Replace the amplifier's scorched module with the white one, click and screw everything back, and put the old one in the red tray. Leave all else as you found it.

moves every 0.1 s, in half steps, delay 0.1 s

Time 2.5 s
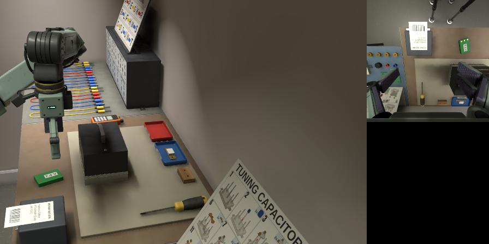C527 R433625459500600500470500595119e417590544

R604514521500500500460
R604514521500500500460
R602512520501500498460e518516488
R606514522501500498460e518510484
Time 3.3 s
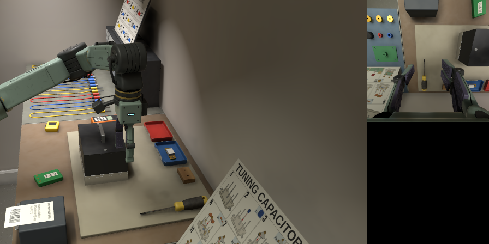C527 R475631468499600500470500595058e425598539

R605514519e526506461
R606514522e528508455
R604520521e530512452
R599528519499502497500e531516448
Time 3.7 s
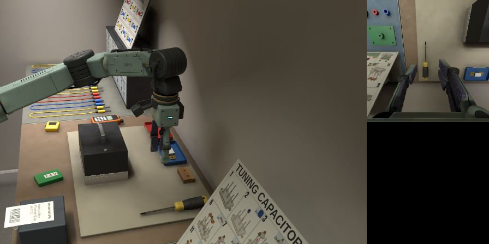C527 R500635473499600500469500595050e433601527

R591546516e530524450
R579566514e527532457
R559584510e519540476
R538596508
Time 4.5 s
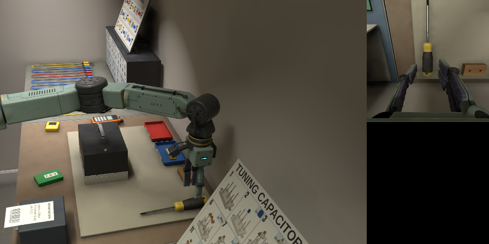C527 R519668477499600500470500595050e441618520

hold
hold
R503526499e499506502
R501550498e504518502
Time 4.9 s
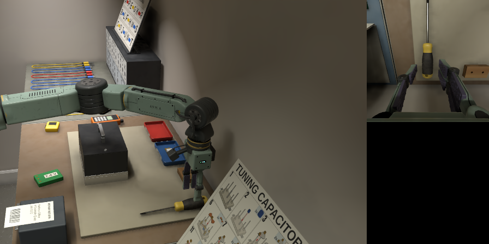C527 R519669477500600500470500595050e440618520

R500556500e499526506
R500546500e500520504
R500528500e502514501
hold
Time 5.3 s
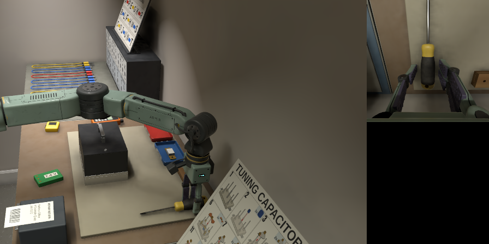C527 R519679477500600500470500595050e441623521

hold
hold
R500500500500500500473
hold
hold
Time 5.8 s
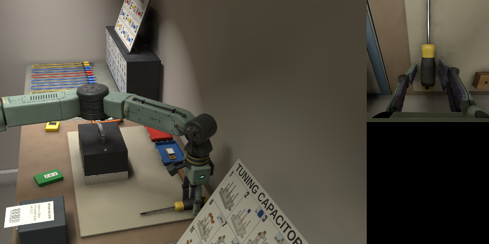C527 R519679477500600500470500595049e441623521

hold
hold
hold
hold
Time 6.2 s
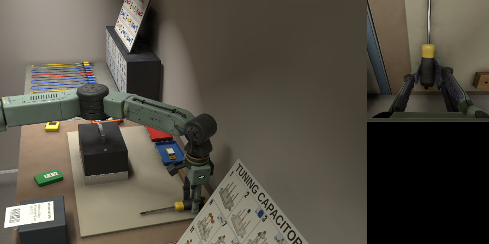C527 R519679477500600500470500595032e441623521

hold
hold
hold
R496460500506500481500
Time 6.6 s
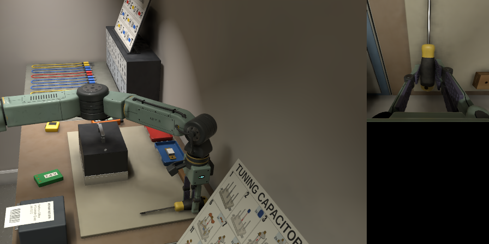C527 R519679477500600500470500595032e441623521

R490422498512500462500
R482400497516500444500e457436573
R478402495520500434500e452428566
R475404493525500422500e449428557
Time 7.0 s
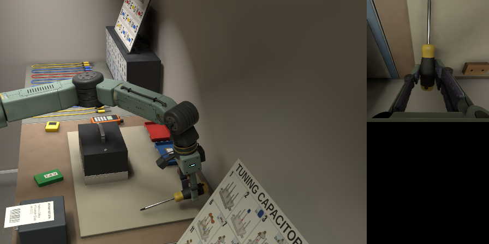C527 R517663477533594510470500595032e432610535

R472410490527500413500e455436539
R472426490529502408500e470452520
R474446491531500404500e493472497
R478470490528500405505e519498471
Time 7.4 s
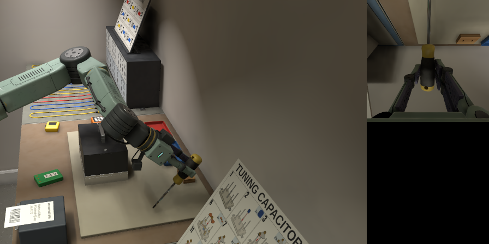C527 R512646475578558525470499595032e425601541

R482490490528500405500e542528453
R486506492523500423500e547540446
R492518494512502457500e532536462
R499518497503500488500
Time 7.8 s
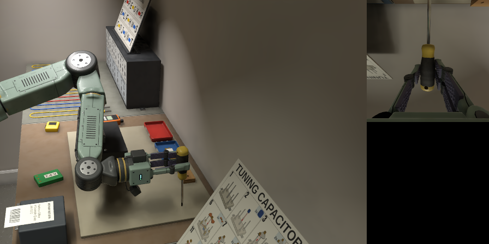C527 R507644473595489529471500596032e433606531

R500512500
R500506500499498508500
R502504501493500527500
R502502501487500545500e474472530
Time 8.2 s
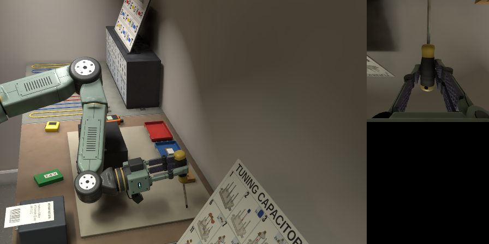C527 R507646473595491530470500595032e432606533

R500502500486500548500
R500504500486500548500
R500504500485502550500e475482528
R500504500483502549500
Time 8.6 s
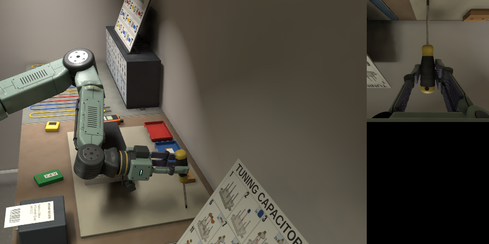C527 R508645473593523530469499595032e428602538

R501502498483500549500e485488515
R503502499486500548500
R502504501486500548500
R503506503484500547500e503504497
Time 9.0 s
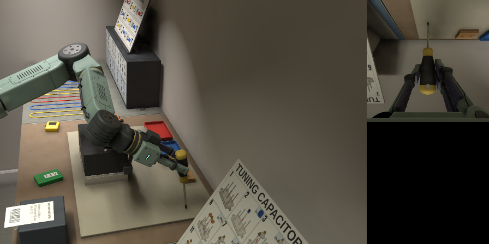C527 R508644473575561524470499595031e425599541

R504506502484500547500
R504508502486500548500
R504510502486502548500
R504510502485502550500e523514471
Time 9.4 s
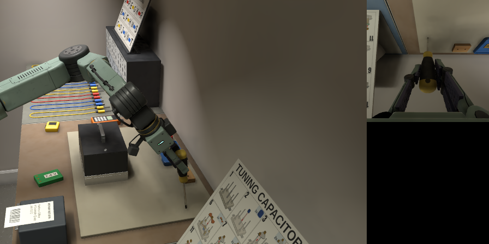C527 R508643473549586516470500595031e428601537

R504512502484500552500e527514462
R504512502486500542500e526516465
R504514502492500523500
R502514501498500510490
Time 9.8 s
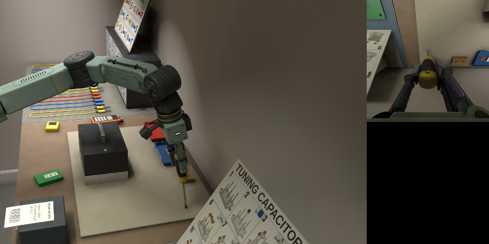C527 R508643473521598506470500595031e432602531

R502514501
hold
hold
hold
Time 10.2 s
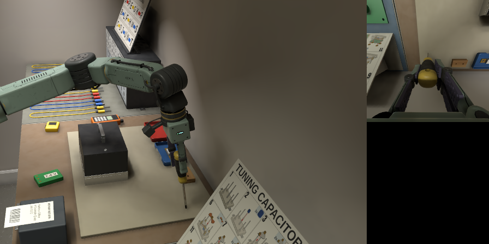C527 R508643473519598506470500596031e432602530

hold
R509474504499512506500
R517436507497524512500
R518408508497528512500
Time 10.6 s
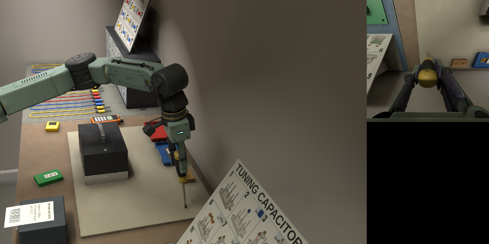C527 R510639474516599504476500597031e433601527

R517404507498530510500e509456445
R512408507500536511500e507454438
R506410511502546512500e504458434
R485430520502566510500e494470469
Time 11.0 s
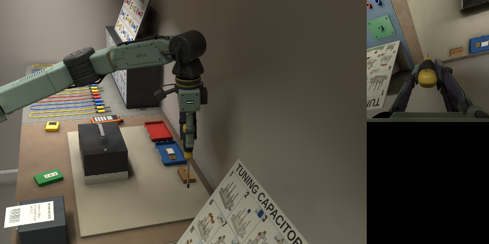C527 R512619476507600499502501600031e435592514

R463452525502588505500e487482516
R447478532501598503500e478496556
R438496532501602503500e473510573
R434504532501604503500e469514576
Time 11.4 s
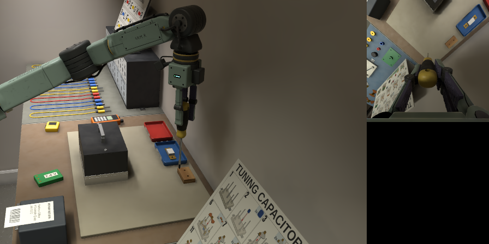C527 R504610481502600498563500578031e431590523

R434504530499602502500e465506570
R433504530499604502500e463502565
R432504532499602502500e460502561
R432504532501602503500e461502555
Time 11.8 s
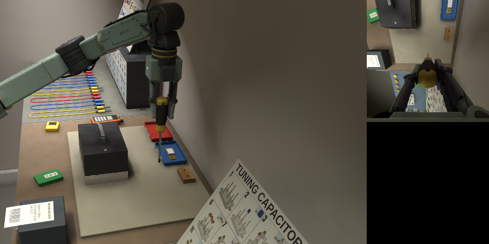C527 R489611488500600497599500511031e423591538

R434504530502602501500e458500552
R434504530500602500500e457500549
R434504530499602502500e456500546
R434504530501602503500e452500545
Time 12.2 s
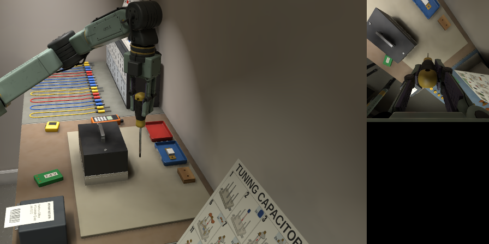C527 R475611494499600498580500440031e413591549

R432504532501604503500e451498542
R432504532499604502500e449500541
R434504532499604502500e446502540
R434504530499600502500e445502537
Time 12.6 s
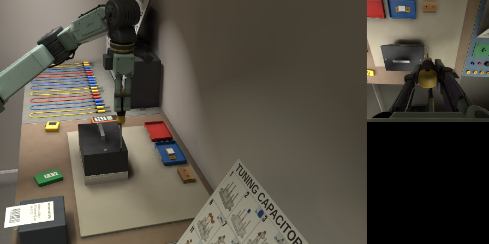C527 R460612501498600500515501401031e402591558

R440502528502596501500e449502532
R462500516500560500500e468502519
R487502505499520502500
hold
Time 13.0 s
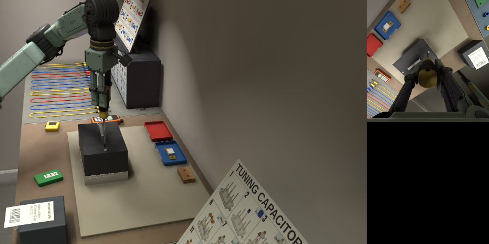C527 R450612506499600502460501408031e394592563

hold
R508500497500518500500e506498496
R513502495500534500500e511498494
R511508496500524500500
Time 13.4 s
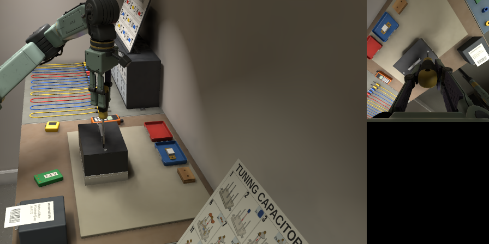C527 R451613505498600502452501412031e395591562

R503512497501500498500
R500510500501454498500e483482499
R500504500500408500500e465458496
R502504501500386500500e457448492
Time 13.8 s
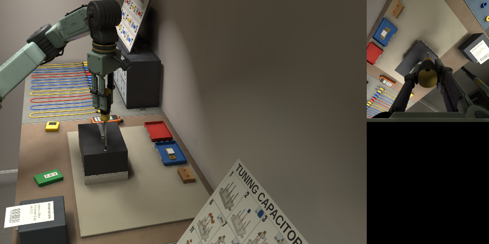C527 R452614505498600502467501405031e392587561

R500504500500384500500
R500504500500384500500e479480498
R500504500500384500500e493500501
R500504500500384500500e496506505
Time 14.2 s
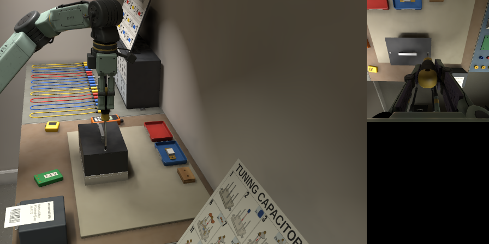C527 R452614505497600500541501409031e388582560

R500504500500382500500e498508506
R500502500500384500500e492498503
R500502500500384500500e492498503
R500502500500386500500e496504505
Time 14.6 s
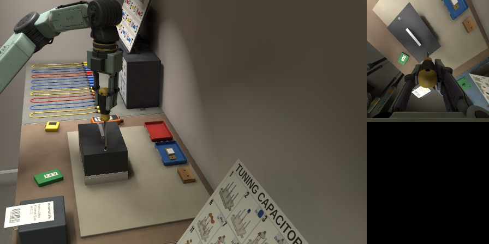C527 R452614505498600498597501474031e386582561

R500502500500384500500e499510506
R500502500500384500500e497504503
R500502500500384500500e495500502
R500504500500386500500e497500503
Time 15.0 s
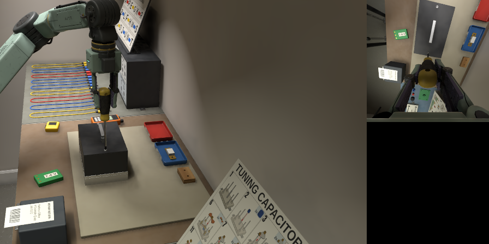C527 R452614505501600498582501557031e386583561

R500504500500384500500e499500502
R500504500500384500500e497500501
R502504501500384500500e502502501
R502504501500384500500e504504500
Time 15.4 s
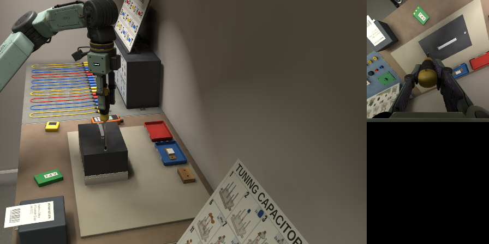C527 R451614505502600499511500599031e385582561

R500504500500384500500e499496497
R500504500501386498500e499496497
R500504500501384498500e504502500
R502504501500386500500e511506500
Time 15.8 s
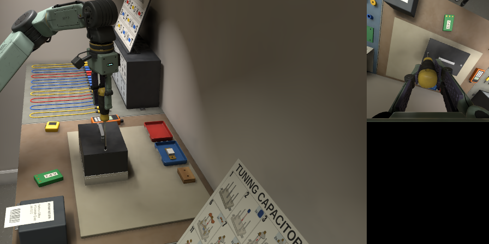C527 R451614505502600502423501563031e386582561

R502504501500386500500e505498498
R502504501500382500500e498492495
R500504500501392498500
R500504500501434498500
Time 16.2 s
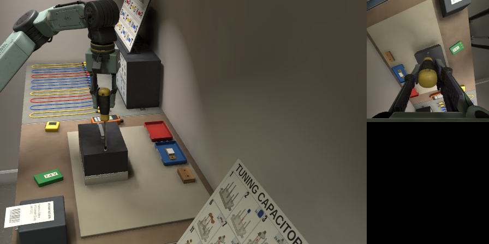C527 R452614505500600503400500493031e386581560

R502504501500478500500
hold
hold
R500496500
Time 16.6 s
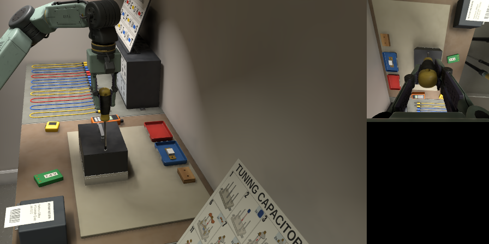C527 R452614505499600503407500464031e385577558

R500488500500508500500
R499488502500550500500
R500496500500596500500
R500500500500614500500
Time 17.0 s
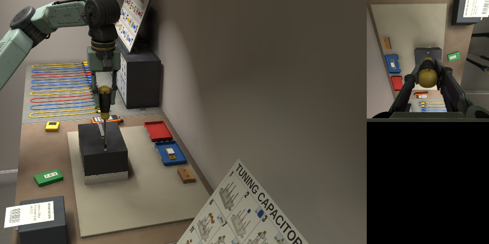C527 R451612505500600503401501489031e388583560

R500500500500616500500e531548514
R500500500500618500500e517526507
R500500500500618500500e503508503
R500500500500616500500e495500502
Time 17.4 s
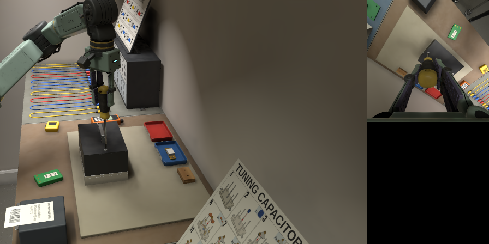C527 R452613505503600501429501570031e392590563

R500500500502618501500e499504502
R500500500502618501500e502504501
R500500500499618502500e499502502
R500500500499618502500e497500501
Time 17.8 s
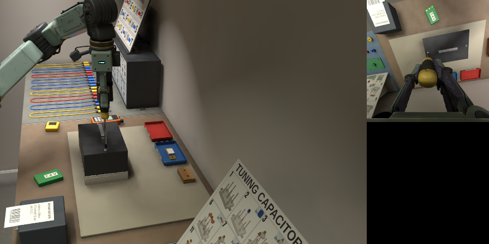C527 R452613505502600499510500600031e392591563

R500500500500618500500e497498501
R500498500500620500500e504504500
R500498500500618500500e504504500
R500500500500620500500e501498498
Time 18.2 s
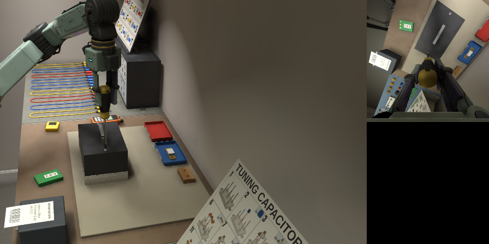C527 R452613505500600498583501555031e393591563

R500500500500620500500e497490497
R500500500500620500500e502496496
R500500500500620500500e505500498
R500500500500618500500e503496497
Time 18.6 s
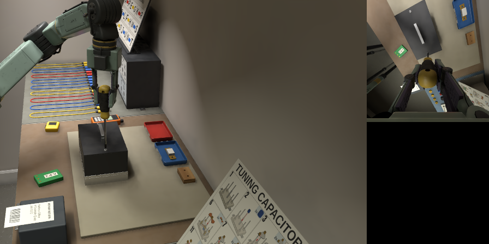C527 R452613505498600498595501468031e393590562

R500500500500618500500e502494496
R500500500500620500500e502496496
R500500500500608500500e502496496
R500506500500568500500e500500500
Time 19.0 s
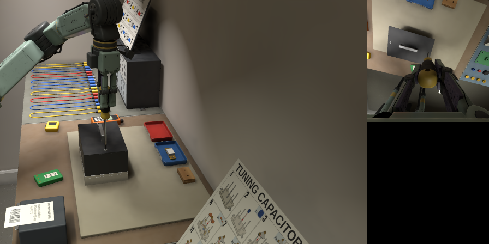C527 R452613505497600500535501407031e394589561

R500512500500516500500
R500510500500454500500e480480500
R500504500500406500500e461456494
R500502500500386500500
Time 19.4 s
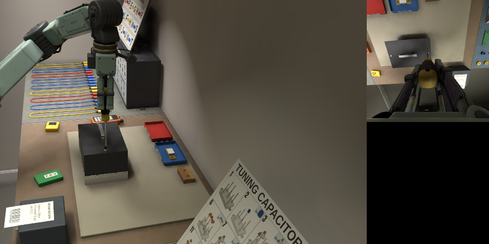C527 R452614505497600500531501405031e392588562

R500502500500382500500e474472495
R500502500500380500500e488494502
R500502500500380500500e498506504
R500502500500382500500e497504503
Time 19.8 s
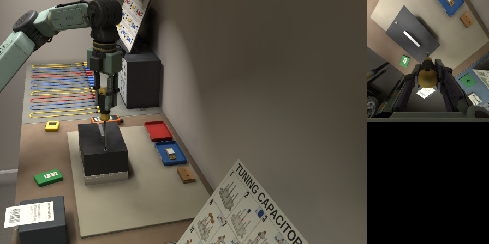C527 R452614505499600498597501474031e386582561

R500502500500382500500e493498501
R500502500500380500500e495500502
R500502500500380500500e498502504
R500502500500382500500e501504503
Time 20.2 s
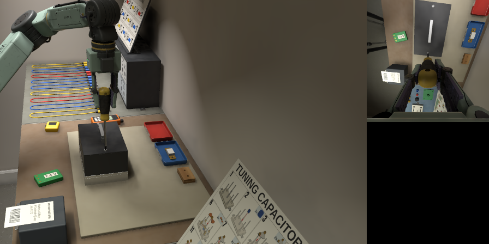C527 R451614505501600498580501560031e385582561

R500502500500382500500e498500499
R500502500500382500500e498498499
R500502500500382500500e501498498
R500504500500384500500e503498499
